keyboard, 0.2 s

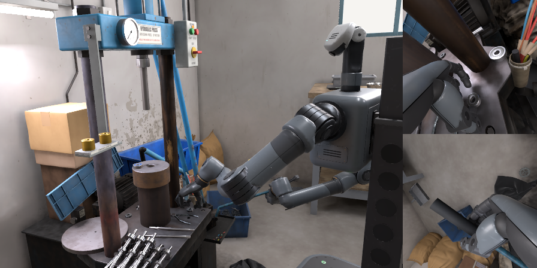R 322 655 1467, -18 0 98, 20 98 4, 18, tips 17 30 123, 25 64 124, 6 64 124, -14 64 121. L -74 637 1251, 0 100 -1, 99 -1 -10, 23, tips 17 -19 107, 26 -73 109, 6 -44 75, -13 -40 66. Base. Camera 1168, -1 24 97, 100 4 0

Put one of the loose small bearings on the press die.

L> f5 s1
